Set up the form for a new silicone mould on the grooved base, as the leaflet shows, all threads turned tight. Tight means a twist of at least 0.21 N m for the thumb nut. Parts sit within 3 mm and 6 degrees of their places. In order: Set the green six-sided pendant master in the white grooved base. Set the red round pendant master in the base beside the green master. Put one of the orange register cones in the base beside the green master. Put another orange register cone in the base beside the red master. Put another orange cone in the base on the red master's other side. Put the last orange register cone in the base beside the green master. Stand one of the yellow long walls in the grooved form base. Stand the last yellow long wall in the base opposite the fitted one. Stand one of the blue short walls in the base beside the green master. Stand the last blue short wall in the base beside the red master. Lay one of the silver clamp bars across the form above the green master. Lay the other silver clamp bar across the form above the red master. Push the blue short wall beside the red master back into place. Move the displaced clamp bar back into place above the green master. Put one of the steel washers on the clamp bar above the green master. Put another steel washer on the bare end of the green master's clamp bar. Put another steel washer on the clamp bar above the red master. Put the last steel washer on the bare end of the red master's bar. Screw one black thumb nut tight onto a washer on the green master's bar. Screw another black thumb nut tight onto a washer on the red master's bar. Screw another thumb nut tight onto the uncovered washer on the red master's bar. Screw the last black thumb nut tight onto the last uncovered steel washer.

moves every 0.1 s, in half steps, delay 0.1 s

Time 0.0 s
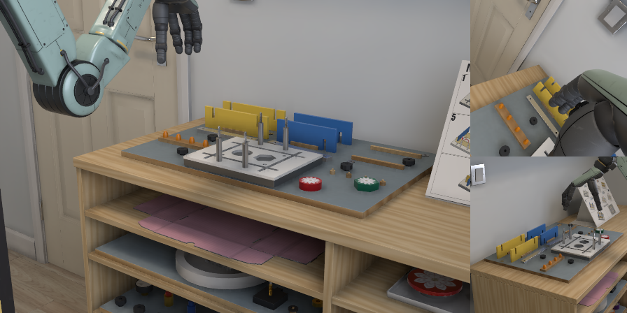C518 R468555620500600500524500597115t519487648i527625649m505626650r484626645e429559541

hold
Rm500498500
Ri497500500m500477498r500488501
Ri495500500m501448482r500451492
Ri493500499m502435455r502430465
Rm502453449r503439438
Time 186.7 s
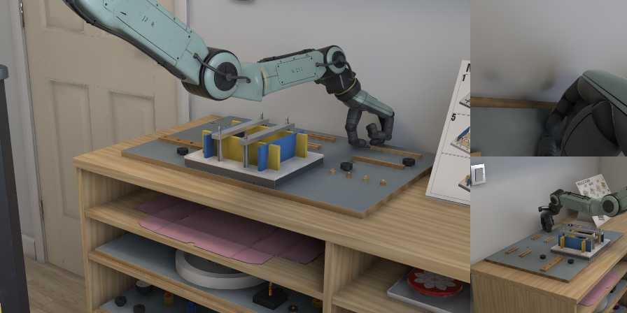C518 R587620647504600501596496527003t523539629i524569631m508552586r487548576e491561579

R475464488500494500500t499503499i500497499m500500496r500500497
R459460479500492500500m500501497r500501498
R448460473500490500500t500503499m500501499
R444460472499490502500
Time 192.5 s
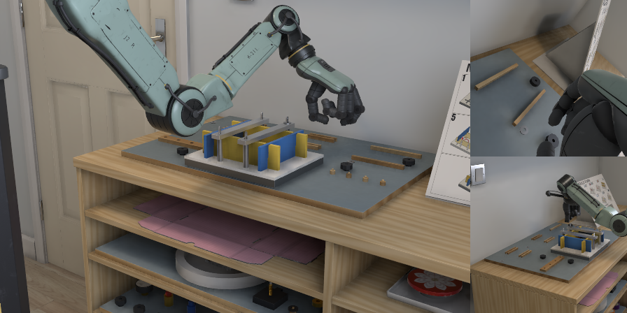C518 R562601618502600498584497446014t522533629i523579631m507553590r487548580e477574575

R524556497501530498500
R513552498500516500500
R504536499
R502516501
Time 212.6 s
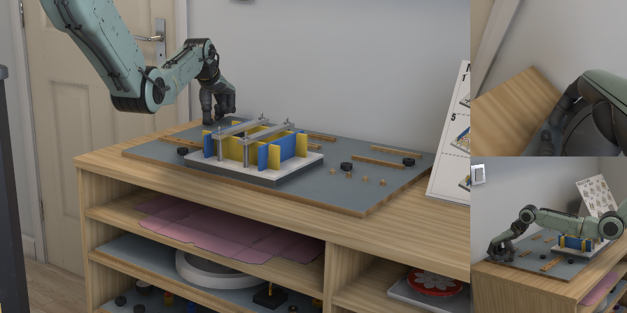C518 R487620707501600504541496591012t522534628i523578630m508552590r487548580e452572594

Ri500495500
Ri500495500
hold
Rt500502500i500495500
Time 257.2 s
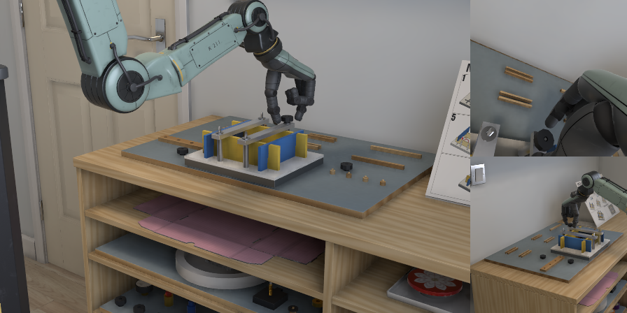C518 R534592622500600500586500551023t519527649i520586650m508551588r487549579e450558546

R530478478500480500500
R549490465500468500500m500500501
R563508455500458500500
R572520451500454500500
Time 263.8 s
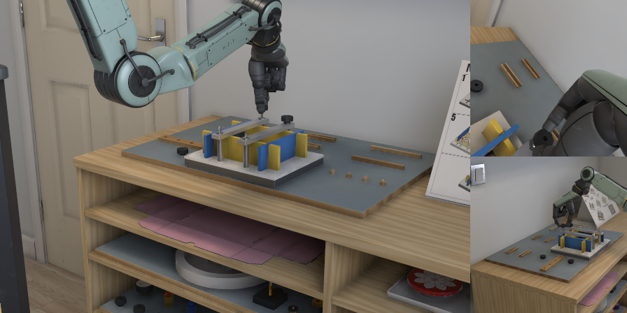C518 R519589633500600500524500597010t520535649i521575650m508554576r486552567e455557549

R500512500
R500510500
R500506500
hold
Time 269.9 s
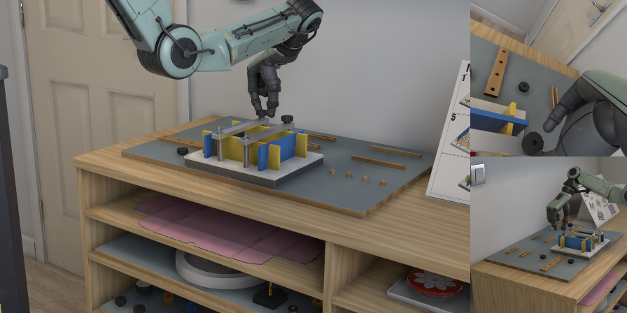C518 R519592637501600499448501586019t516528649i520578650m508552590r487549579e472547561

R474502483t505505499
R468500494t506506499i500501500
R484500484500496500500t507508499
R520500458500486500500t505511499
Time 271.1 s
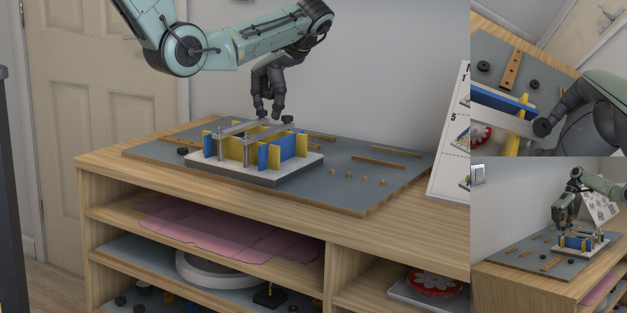C518 R525592632500600500441500581018t520531649i520585651m508552590r487549579e477544561

R460500542i501493499
R472498510i500501500
R486500485i499504501
R484502478
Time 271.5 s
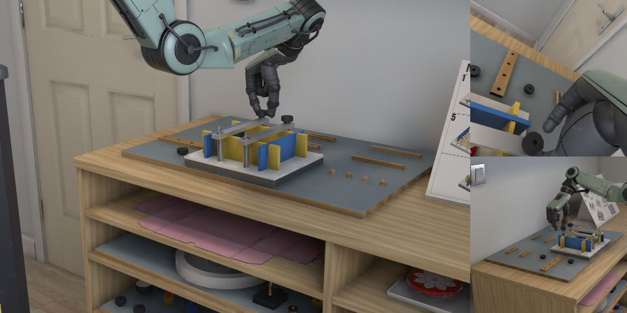C518 R519592637501600500441501581018t516528649i521577649m508552590r487549579e474546562

R476500482t505504499
R467500492t506506499
R484500484t507508499i500501500
R520500458t505511499
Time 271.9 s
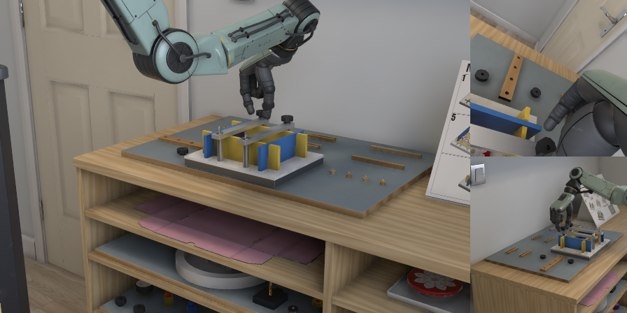C518 R514592634500600500441500581022t519526649i520580650m508552590r487549579e470549559

R538500460
R526500489t499499500
R519500514t498497500
R522500522i499495499
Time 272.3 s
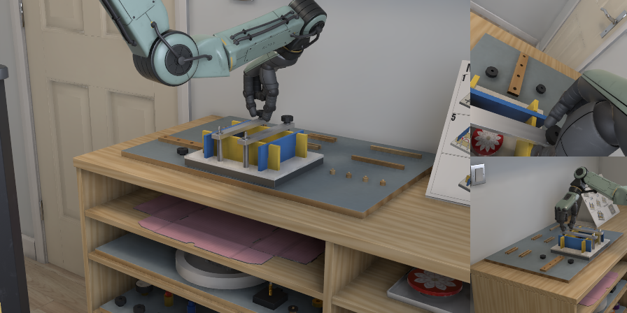C518 R518592628500600500441499581015t522534648i521586651m508552590r487549579e472548558

R531500516i499493499
R536500505t499499500i500492498
R514500502i500491498
R472500508i501490498
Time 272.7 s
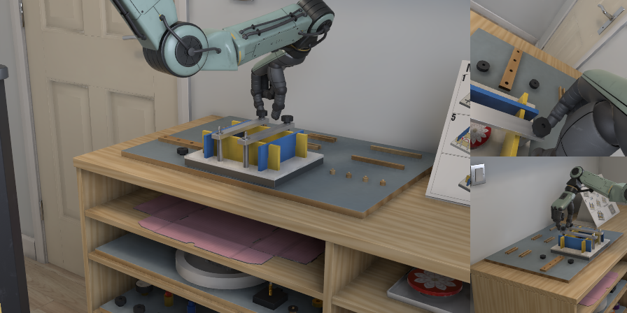C518 R525592632500600500441500581018t520531648i519585650m508552590r487549579e477544561

R457500510i501491499
R471500506
hold
Ri499500500
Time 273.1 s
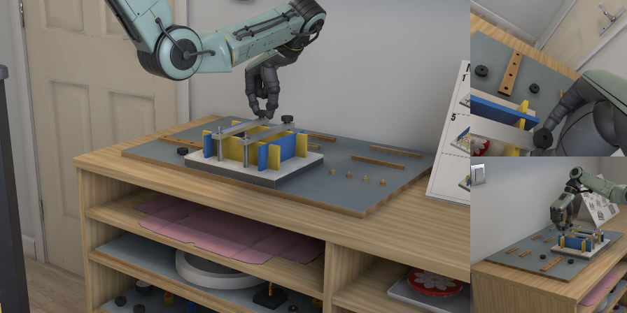C518 R519592633501600500441500581014t520531648i521576649m508552590r487549579e473546560

Ri499504500
hold
R499500496i499504500
R500500475i500502501
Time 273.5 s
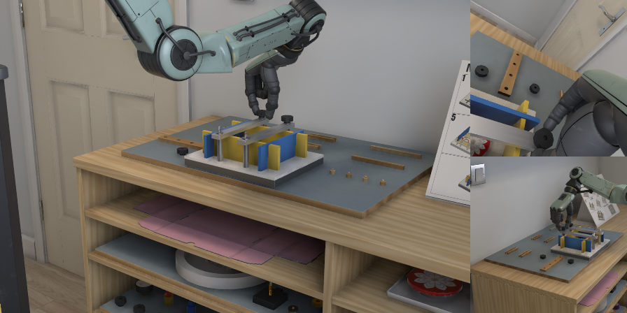C518 R519592633500600500441500581016t520531648i520579649m508552590r487549579e473546560

R501500456
R505500477
R509502505i501493499
R517502518i500491498
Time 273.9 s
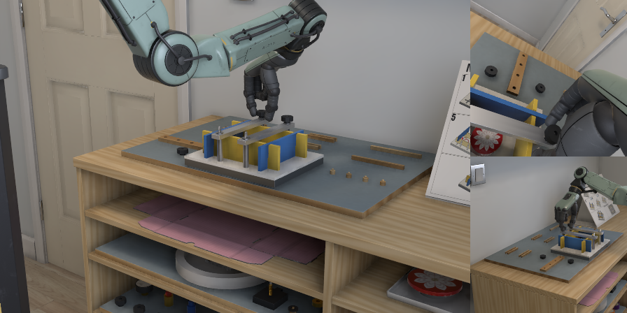C518 R519592628500600501441500581020t520531648i520587651m508552590r487549579e472548558

R526500519498502499500i500491498
R532500510i500490498
R530500505i501489498
R498500527i501488498
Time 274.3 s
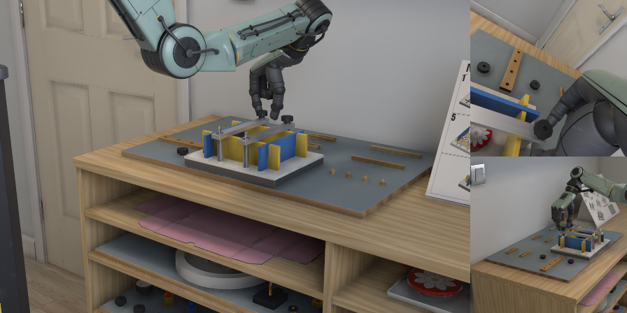C518 R524592632500600500441500581019t520531648i519586650m508552590r487549579e477544561

R465500545i501490498
R464500528i500497500
R480500496i499504501
R485500481i499506501
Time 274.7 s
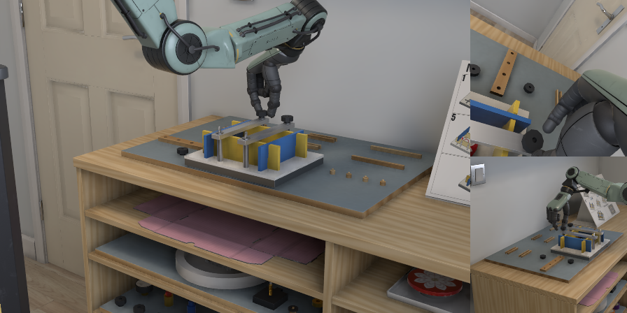C518 R519592637501600499442501581017t517528649i521576649m508552590r487549579e474545562

R479500479t504504500
R471500487
R471502493t506506500
R502502473
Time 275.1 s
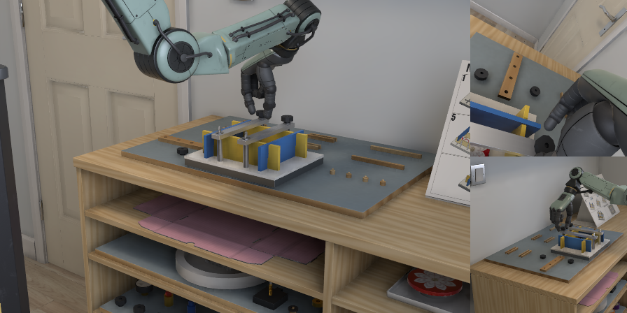C518 R515592634501600500442501581022t518526649i520581650m508552590r487549579e470548559

R533500454t503508499
R536500474t500502500
R519500506t498499500
R521500521t498498500i500495500
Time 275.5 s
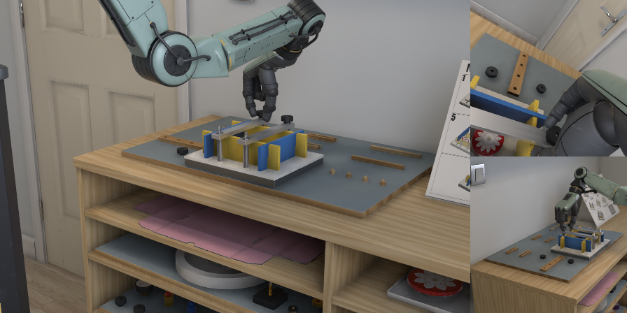C518 R518592628500600500441500581017t522533649i520586650m508552590r487549579e471548557

R526502519i500493499
R533500508i500491499
R530500505i500490499
R498500527i501488498
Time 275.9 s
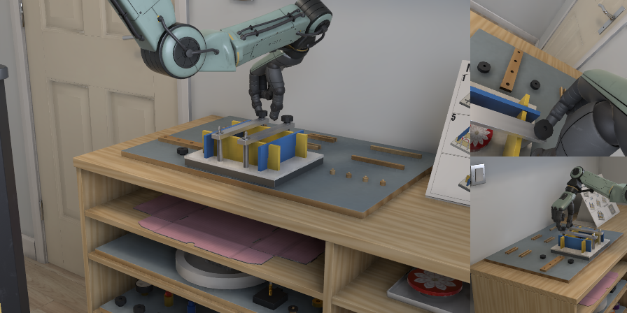C518 R524592632500600500441500581019t520532649i519587651m508552590r487549579e477544561

R462502547i501490498
R462500528i500498499
R480500496i500504501
R485500481i499505501
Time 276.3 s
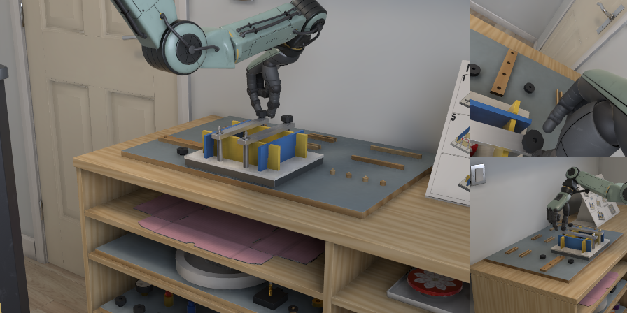C518 R519592637501600499442501581017t517528649i521577649m508552590r487549579e474545562

R479500479t504503500
R470500488t506504500
R471500493t506505500
R502502473t506508499
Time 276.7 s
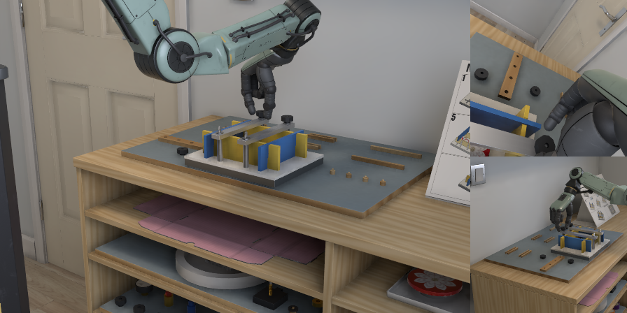C518 R515592634501600500442501581022t518525649i520581650m508552590r487549579e470548559

R535502455t503508499
R536500474t500502499
R520500504t498499500
R519500519t497498500i500494499
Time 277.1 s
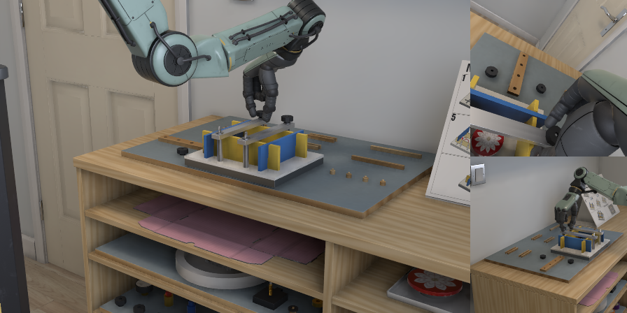C518 R518592628500600500441500581017t522533648i520586651m508552590r487549579e471548557

R527500519i500492499
R532500510i500491499
R530500505i500490498
R498500525i501489498
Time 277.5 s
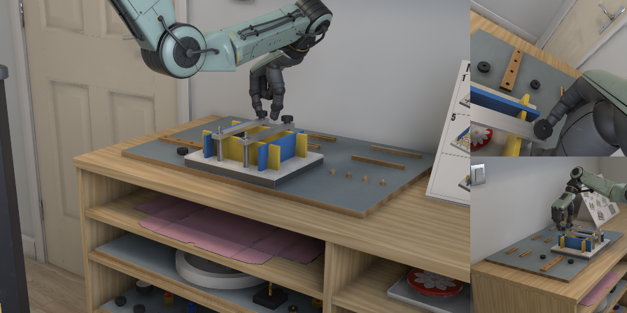C518 R524592632500600499441500581018t519532648i519586651m508552590r487549579e477544561

R462500547i501490498
R461500530i500497500
R480500496i499503501
R485502481t502502500i499505501
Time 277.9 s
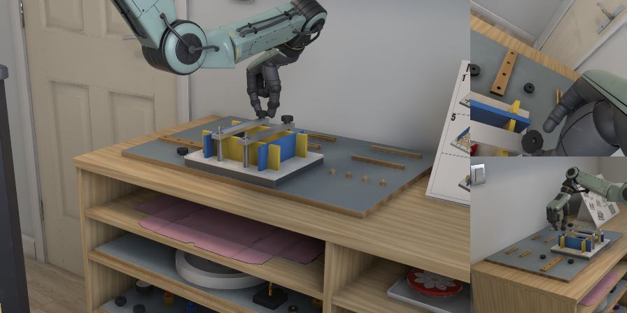C518 R519592637501600499442501581017t517529649i521576649m508552590r487549579e474545562

R479502479t505503500
R471500487t506504500
R471500493t506505500
R502500473t505507499
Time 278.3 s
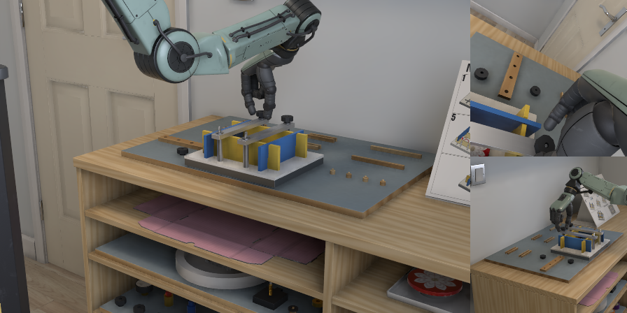C518 R516592634500600500442500581021t517526649i520581650m508552590r487549579e471548560

R533502454t503508499
R534500473t500502499
R520500504t498499500
R521500519i500494499
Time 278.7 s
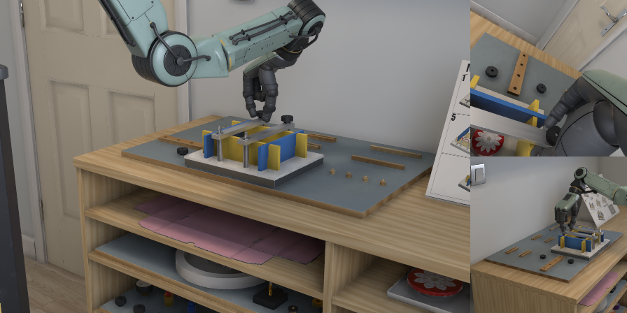C518 R518592628500600500441500581017t522533648i520587651m508552590r487549579e472548558

R527500519i500492499
R532502510t499499500i500491498
R530500505i500490498
R498500527i501489498
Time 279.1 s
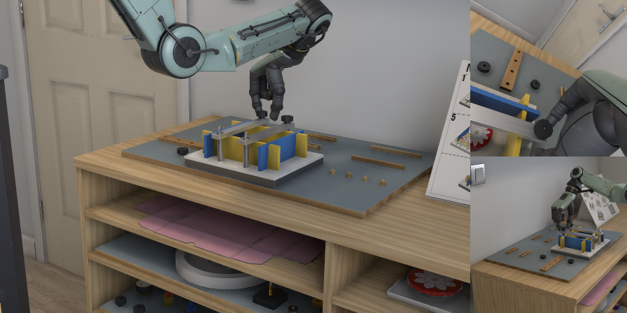C518 R524593632500600499441500581019t520532648i519586650m508552590r487549579e477544561

R462500547i501490499
R462500528i500498500
R480500496i500503501
R485500481i499505501
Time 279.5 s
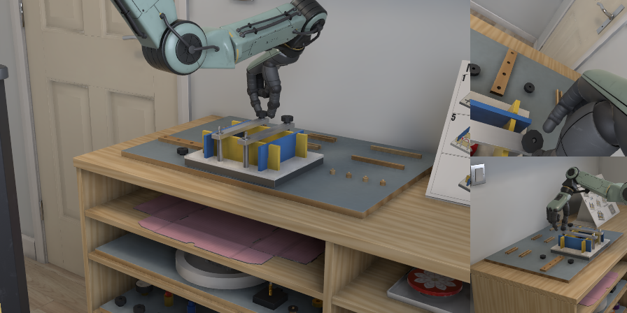C518 R519593637501600499442501581017t517529649i521577649m508552590r487549579e474545562

R479500479t504503500
R470500488t505504500
R471502493t506505500
R500502473t506508500
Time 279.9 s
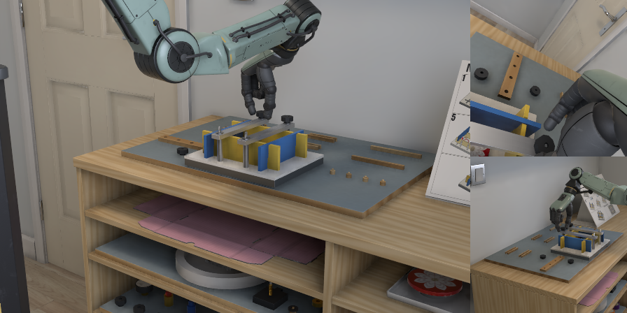C518 R515592634501600500442501581022t518525649i520581650m508552590r487549579e470548559

R533502454t504509499
R536500474t500502500
R520500504t498499500
R519500519t497497500i500494499
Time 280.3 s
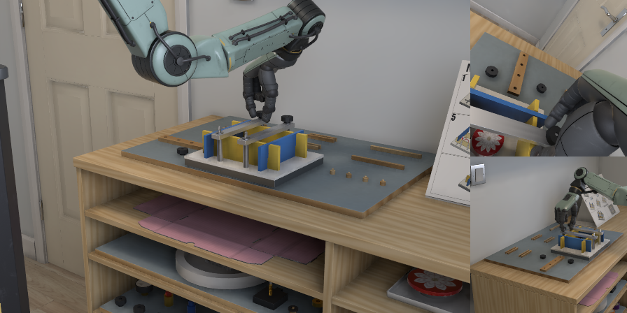C518 R518593628500600500441500581017t522534649i520587651m508552590r487549579e472548558

R527500519t498498500i500492499
R534500511i500491498
R530500503i500490498
R496500505i501489498
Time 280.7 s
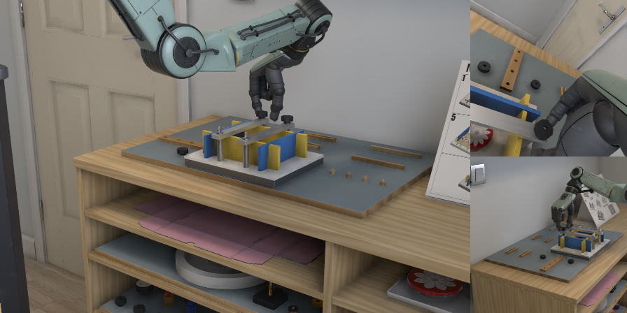C518 R524593632500600500441500581019t520531649i519587651m508552590r487549579e477544561

R462500509i501488498
R462500507
R482500503
R496500499
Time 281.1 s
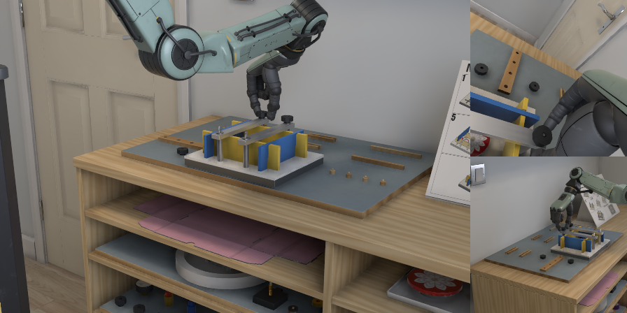C518 R519593633500600500442501581015t520531649i521577649m508552590r487549579e473546560

hold
R501500496i500499500
R499500477i500499500
R497500461i499500500
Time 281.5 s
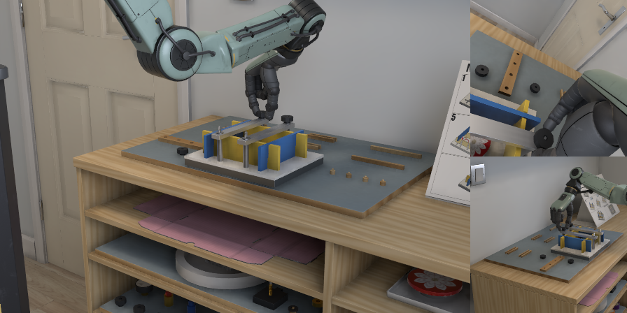C518 R519593633500600500442500581015t519531649i521578649m508552590r487549579e473547560

R503500478
R508502502
R517502514i501492498
R526500517i501492498
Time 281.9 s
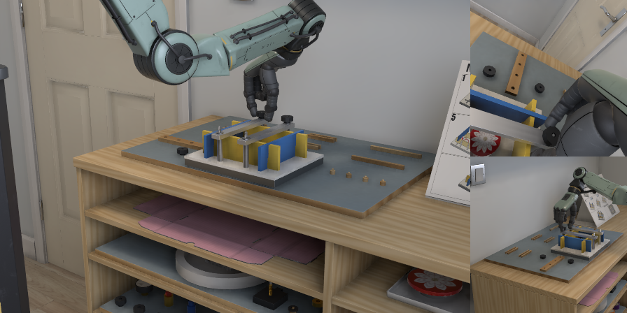C518 R519593630500600500441500581018t519531649i520584651m508552590r487549579e473547559

R532500512i501491498
R527500508i500490498
R503500524i500489498
R475500538i501490499
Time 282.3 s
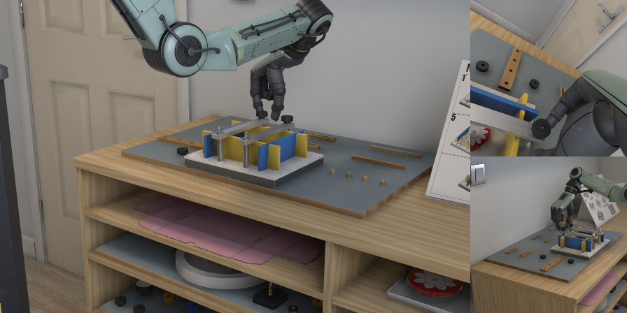C518 R523593632500600499441500581017t519531649i520583650m508552590r487549579e476545561

R472498523i500498500
R483498495i499505501
R485500481i499506501
R479500481t503502500i499505501
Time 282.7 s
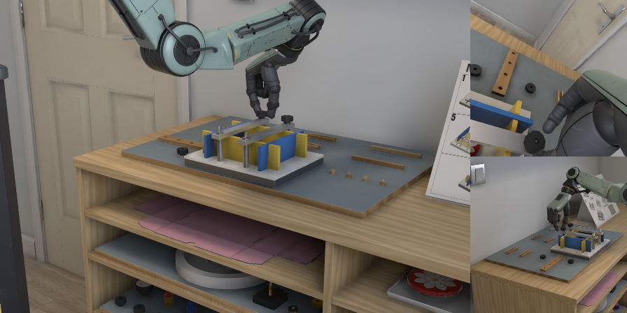C518 R519593636501600499442501581017t516529649i521577649m508552590r487549579e473546561

R474500488t505503499
R476500497t505504499
R503500499t504506499
R526502498
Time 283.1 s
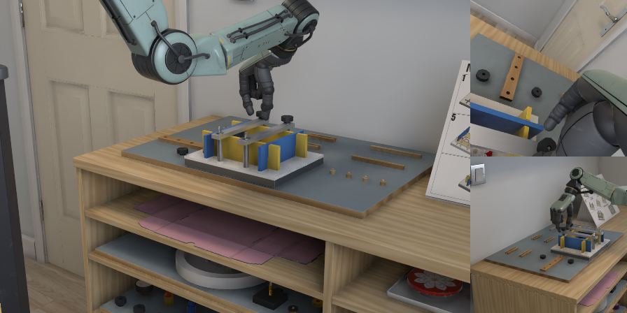C518 R515593633501600500442501581021t519526649i520581650m508552590r487549579e471548560

R525500500t501507499
Rt500505499
Rt498500500
Rt498498501
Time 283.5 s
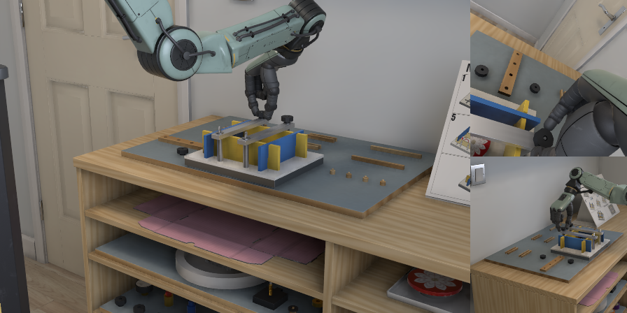C518 R519593633500600500442500581014t522534648i520581650m508552590r487549579e473546560

Rt497498501
hold
R503500499500510500500
R500500500500528500500
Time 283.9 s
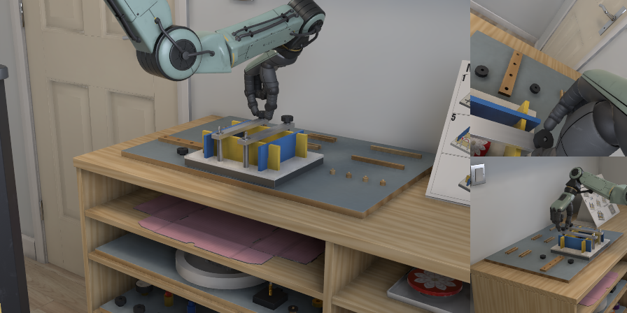C518 R519593633500600500443500582016t519531649i520581650m508552590r487549579e472547560

R498500499500530500500t501500500
hold
hold
hold
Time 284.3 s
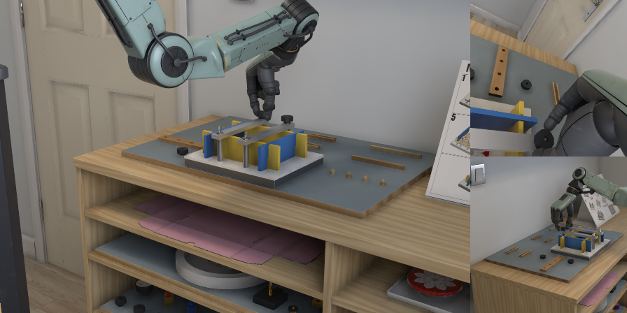C518 R519592633500600500456500590016t520531649i520581650m508552590r487549579e469549557

hold
hold
Rt500505500i501496500
Rt500507500i501495500
